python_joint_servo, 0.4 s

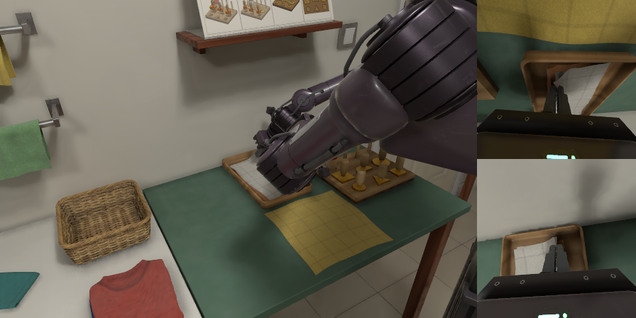R joints 46 45 -77 77 -24 -37 -58, 610 -271 38, 57 -8 -82, -42 -88 -21, 2. L joints 40 -9 -83 62 -31 -65 85, 445 -190 40, 45 -8 -89, 44 89 14, 2. Torso joints 848. Base. Camera 17 622 648, 53 -68 -51, -80 -59 -4
right.servo_j([0.802, 0.785, -1.352, 1.349, -0.418, -0.648, -1.016])
right.gripper.move(0.002)
left.servo_j([0.706, -0.164, -1.445, 1.077, -0.533, -1.126, 1.484])
left.gripper.move(0.002)
torso.move(0.848)
base.move(0.000, 0.000, 0.000)

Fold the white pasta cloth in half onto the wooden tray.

right.servo_j([0.802, 0.784, -1.350, 1.351, -0.421, -0.651, -1.014])
right.gripper.move(0.035)
left.servo_j([0.704, -0.159, -1.443, 1.083, -0.536, -1.129, 1.485])
left.gripper.move(0.035)
